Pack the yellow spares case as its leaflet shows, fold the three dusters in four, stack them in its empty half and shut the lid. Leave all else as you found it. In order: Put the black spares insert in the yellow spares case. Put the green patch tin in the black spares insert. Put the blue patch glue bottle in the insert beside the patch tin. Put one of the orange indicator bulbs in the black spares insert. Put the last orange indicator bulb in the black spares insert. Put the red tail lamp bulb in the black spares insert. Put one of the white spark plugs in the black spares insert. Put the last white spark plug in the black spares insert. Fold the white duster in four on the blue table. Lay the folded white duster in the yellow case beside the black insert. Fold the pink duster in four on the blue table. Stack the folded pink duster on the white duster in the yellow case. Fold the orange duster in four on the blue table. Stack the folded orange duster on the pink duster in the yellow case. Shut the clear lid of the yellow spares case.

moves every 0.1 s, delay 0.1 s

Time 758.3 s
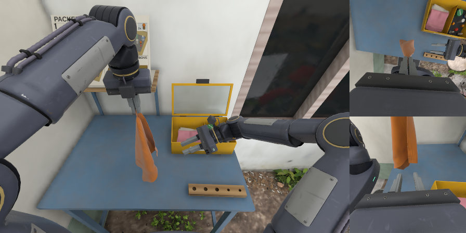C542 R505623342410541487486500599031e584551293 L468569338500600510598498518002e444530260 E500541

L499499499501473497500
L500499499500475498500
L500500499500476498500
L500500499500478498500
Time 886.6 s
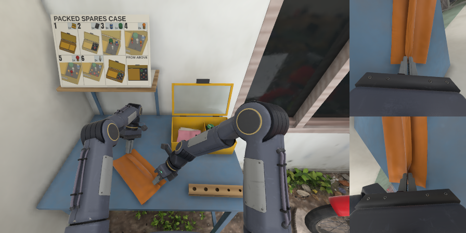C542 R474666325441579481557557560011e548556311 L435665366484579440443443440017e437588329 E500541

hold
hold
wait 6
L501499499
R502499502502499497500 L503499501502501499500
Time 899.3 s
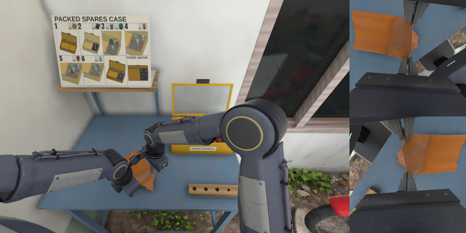C542 R474650330486599495430494571003e534545297 L457650313506599514571506429005e423533263 E500541

R504511496501499499500 L504511496
R504511496501499499500 L504511496501499500500
R504511496 L504511496
R503511496501499500500 L504511496501499499500
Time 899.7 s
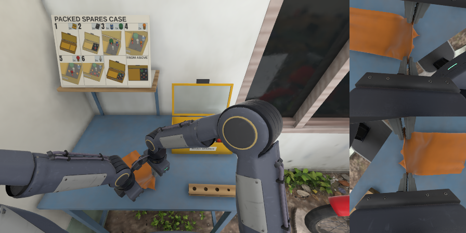C542 R476655329487599496429494570003e532546298 L458655312507599516572506431005e426534269 E500541

R503511497501499499500 L504511496
R503510497501500499500 L503510497501500499500
R504510497 L503509497
R503509497501500499500e493501499 L503509496501500499500
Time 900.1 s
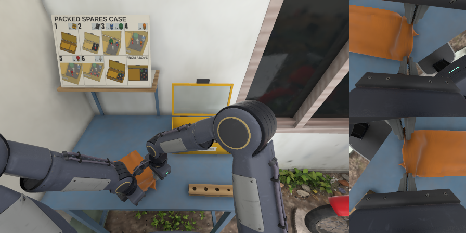C542 R477660328489599497428494569003e531547299 L460660311508598517572506431005e430534274 E500541

R503509497 L503510496
R502509497501500499500 L502509497501500499500
R503508497 L502508498
R502506498 L502507498
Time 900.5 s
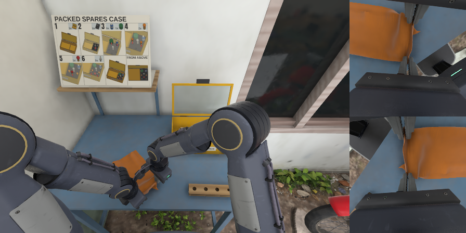C542 R478665327490599498428494569003e528548299 L461665310510598518572506431005e436535279 E500541

R501505498 L502507498
R501504499 L501506498
R501502499 L501503498
L501501499
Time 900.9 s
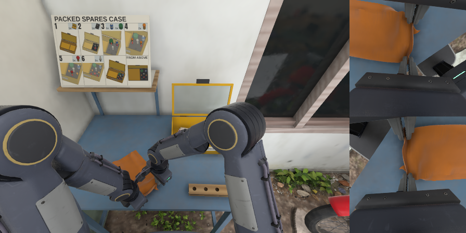C542 R478667327490600498428494569003e527549300 L461668309510598518573506431005e442535281 E500541

hold
hold
R501499498500500500507
R503498497500500500517
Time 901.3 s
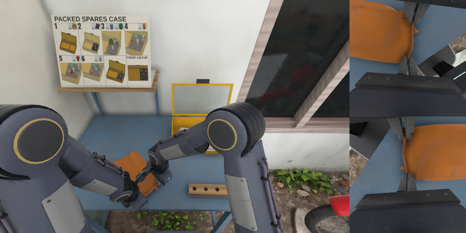C542 R479667326490600498428494569003e527549300 L461668309509598518573506431005e443535282 E500541

R504497496
R504497496501500500535
hold
hold
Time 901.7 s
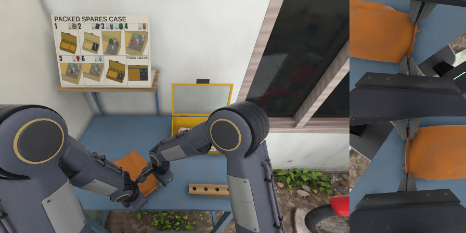C542 R480666325490600499428494569012e528548299 L461668309509598518572506431005e443535282 E500541

hold
hold
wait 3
R501499499
R501496499
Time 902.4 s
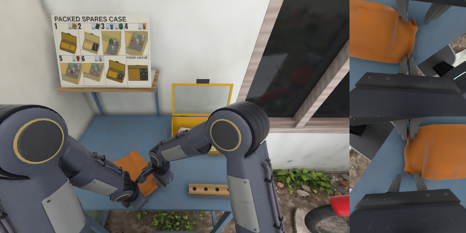C542 R480666325490600499428494569038e528548298 L461668309509598518572506431005e443535282 E500541

R501493498
R501492498
R501492499
R501491499
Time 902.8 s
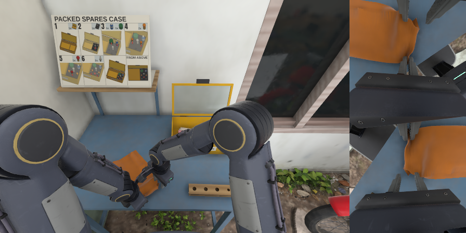C542 R480664325490600499428494569038e530546297 L461668309509598518572506431005e443535282 E500541

R501492499
hold
R500498499
hold
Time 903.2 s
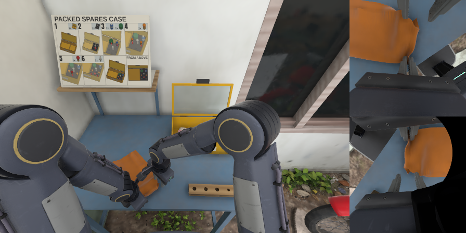C542 R480661325490600499428494569038e531545296 L461668309509598518572506431005e443535282 E500541

hold
R499497501500500500496 L500499499501500501500
R498495503 L500499499501500503500
R498493506499500500500 L501499499501500504500
R498492508 L501499499502500504500
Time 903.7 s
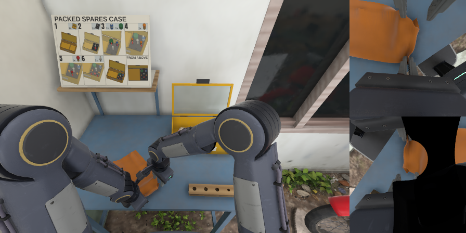C542 R480660326490600499428494569034e531545297 L461668309507598519572508431005e448535281 E500541

R497492508499500500500 L501499498502500505500
R496491508 L500498498502500505500
R496491509 L500498499502500505500
R496491509499500500500 L500499499502499505500
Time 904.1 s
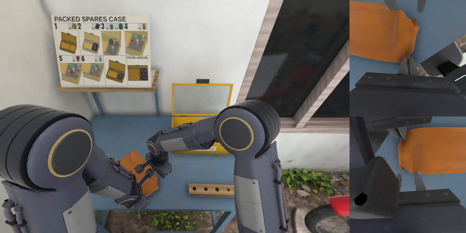C542 R478656330490599497428495569034e531546298 L461667309500598522571515432005e459534277 E500541

R496491508 L501499499502499505500
R497491508 L501498499502500505500
R496491508499500500500 L500498499502500505500
R496491508 L500498499502500505500
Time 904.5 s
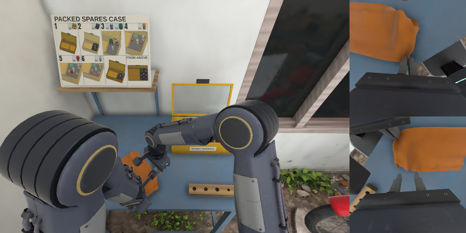C542 R476652334490599496428496569034e532547299 L461667309492597525570523433005e468535273 E500541

R496491508 L500498499502500505500
R497491508 L500498499503499505516
R498495505500500500500
hold
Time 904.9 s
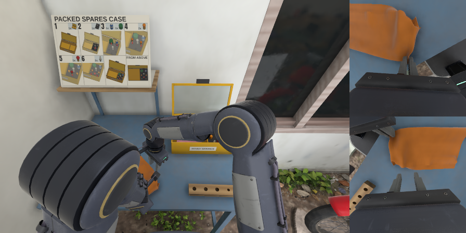C542 R475649338490599495428497569034e531548300 L461666309485595528569530434005e475536269 E500541

hold
R500499499500500500500
hold
hold
hold
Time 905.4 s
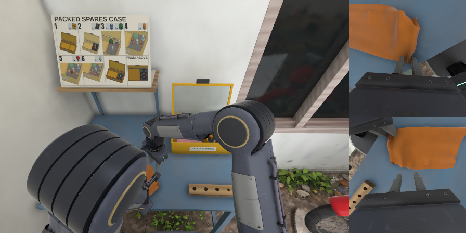C542 R474649338491599495428497569034e531548300 L461666309485595528569530434021e475536269 E500541

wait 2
R499499500 L501500499
R496499506 L503499497498500499500
R492500513499500499500 L505499494497500498500
R490500516 L505499494497500498500
R491500516499500499500 L506499494497500499500
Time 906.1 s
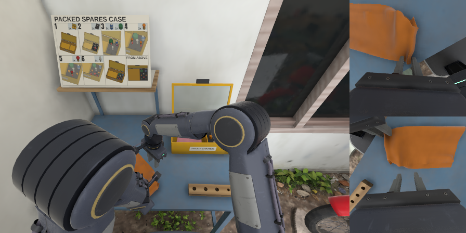C542 R472649342491599494428498569034e528551303 L463666307487596525570527433021e469535271 E500541

R491499516 L507498494497500498500
R491499515500500499500 L506498493497500498500
R494500509
R498500502500500500500
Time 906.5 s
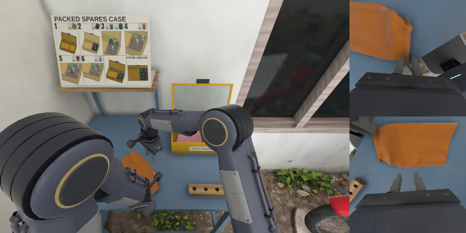C542 R468649349493599493428500569034e525556306 L465666305489597521570522432021e463533272 E500541

L501499499
hold
L501500499
hold
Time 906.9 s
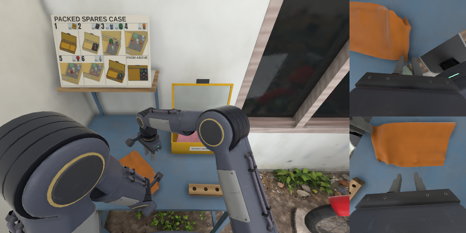C542 R468649349493599492428500569034e525556307 L465666305489597521570522432021e463534272 E500541

hold
R500499500
hold
hold
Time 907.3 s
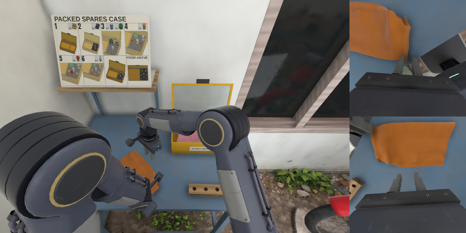C542 R468649350493599493428500569034e524556307 L465666305489597521570522432021e463534272 E500541

hold
R497500505 L500491500499500498500
R494501511 L500483501498500497500
R492502513 L499481502497500497500
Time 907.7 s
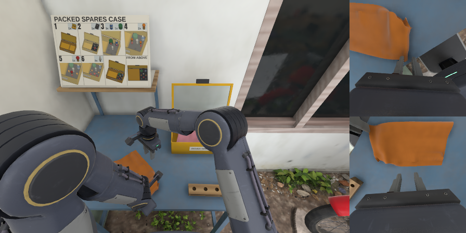C542 R466649352493599492428500569034e523558308 L465662305492598519571519432021e453532271 E500541

R493502513 L499480501497500497500
R494501513 L500480501497500497500
R494501513 L499482502497500497500
R496501510 L495489511497500498500
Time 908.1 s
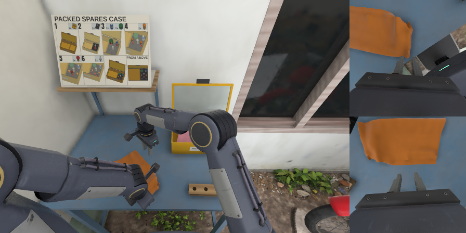C542 R463650358493599492428500569034e520563311 L465654306497599515572513431021e436531266 E500541

R497501507500500499500 L490495519498500498503
R498501505 L488499522498500498500
R498500504500500499500 L487499522498500498504
R499500504 L487499523499500498500
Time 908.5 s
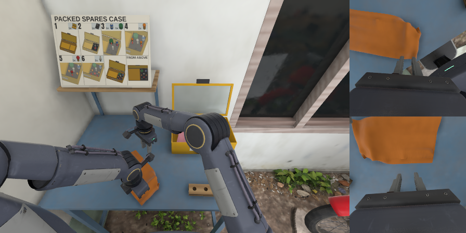C542 R462651361494600492428501569034e517567313 L460653316500599511572508431025e433532269 E500541

R499500504499500499500 L488499522499499499500
R499500504 L488499522498500499500
R498501504 L488499523498500498504
R498500505500500499500 L487499523499500498500
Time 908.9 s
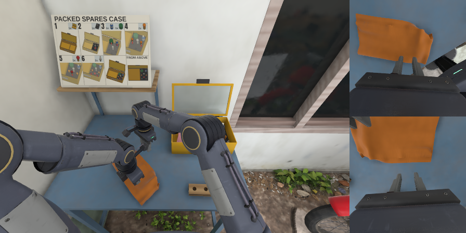C542 R461651363495599491428503569034e516570314 L454653326503600508572503431029e432534275 E500541

R499500504 L487499522499500498500
R499500504 L488498522498500498500
R499500504500500499500 L488498523498500498503
R498501504 L488499522499500498500
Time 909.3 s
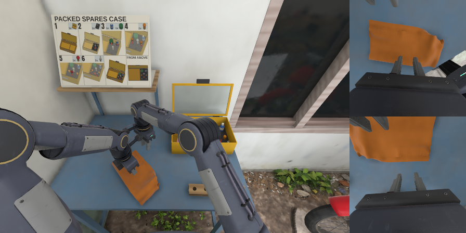C542 R460652366497600490428504569034e513573315 L448652336506600505572499431032e430537281 E500541

R498500504500500499500 L488499521499500498500
R499500504 L488498522499500499500
R499500504 L488499521498500499500
R499500503499500500500 L491499517
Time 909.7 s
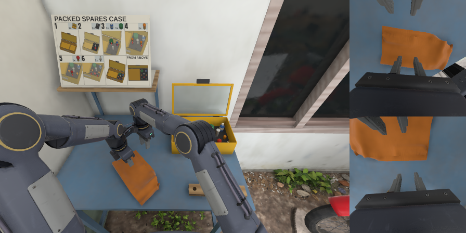C542 R459652368498600490428505569034e511577316 L443652346509600502572495431032e428540288 E500541

R499500502 L494499511499500499503
L498499504
hold
hold
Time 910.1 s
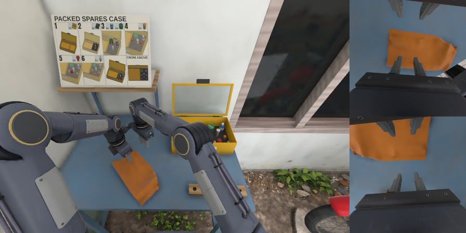C542 R459652369498599489428506569034e511579316 L441652349510600501572494431032e428542290 E500541

hold
hold
hold
B500504500
B500517500
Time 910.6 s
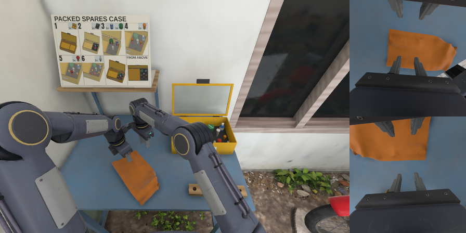C542 R459652369498599489428506569034e510579316 L441652349509600501572494431035e427542290 E500541

B500532500
R497500499500500499500 B500541500
B500541501
B500530501
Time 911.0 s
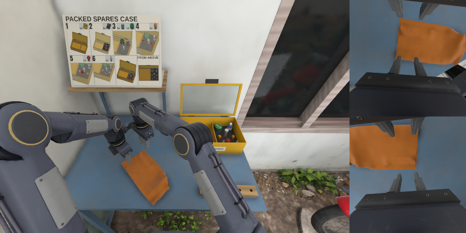C542 R459652369499599489428506569034e511579316 L441652349510600501572494431035e428542290 E500541

B500514500
hold
hold
hold
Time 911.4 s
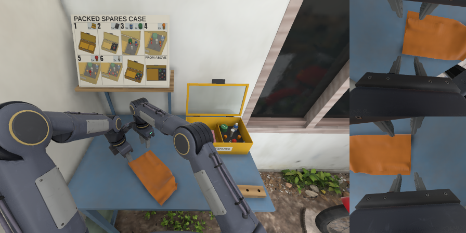C542 R459652369498599489428506569034e510578316 L441652349509600501572494431035e427542290 E500541

hold
hold
hold
hold
R501503499500501500500 L501503499500501500500
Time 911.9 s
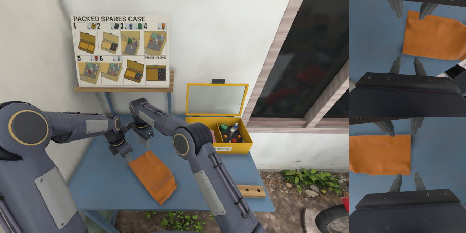C542 R459652369498599489428506569034e510579316 L441652349509600501572494431035e428542290 E500541

R502508498 L501508500
R503513498500502500500 L501513500500502500500
R504515498501503500500 L500516500500503500500
R504517497501503500500 L500517500501503500500
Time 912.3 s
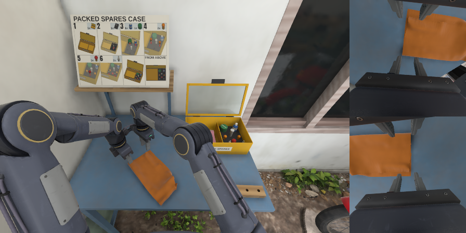C542 R460658368498599490430506571034e511579317 L441658350510600501570494429035e427544294 E500541

R504517498500504500500 L501517501501503500500
R503517498500504500500 L501517500500503500500
R503517498501503500500 L501517500500503500500
R502513498 L501513500
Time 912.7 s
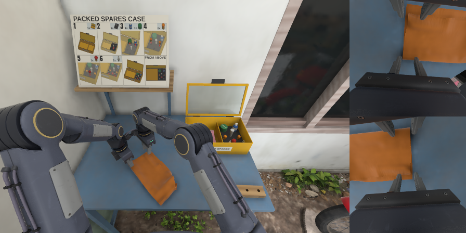C542 R461666368498600490434506575034e511581318 L441666350510599501566494425035e427548299 E500541

R502509498 L501509499
R501507499 L500507499
R501506499 L500506499
R501503499 L501503499
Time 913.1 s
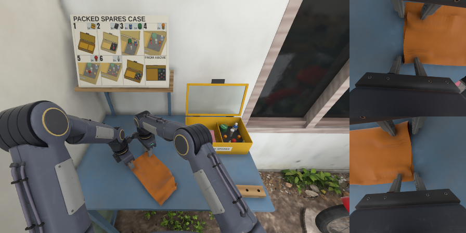C542 R461669368498600491434506575033e511582318 L441669350510599501566494425034e427549301 E500541

R501501499
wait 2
R502501498499500500495 L502501499500501500494
R502501497499500500490 L503501498500501500489
R503501497 L504501497
